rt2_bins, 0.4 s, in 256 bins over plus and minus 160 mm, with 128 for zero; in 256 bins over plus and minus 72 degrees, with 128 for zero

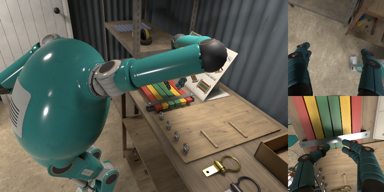R 435 -222 937, 8 6 -99, 91 -41 5, 30, tips 0 -24 145, 12 23 146, -12 23 146. L 163 372 583, 51 0 -86, 0 -100 0, 126, tips 0 75 145, 12 -74 147, -12 -74 147. Base. Camera -251 -755 1441, 56 62 -55, 75 -66 3

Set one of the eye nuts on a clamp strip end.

0 115 91 128 123 135 149 194 128 128 128 128 128 128 128 128 128 128 128 128 128 128 128 0 128 128 128 128 128 128 128 128 128 128 128 128
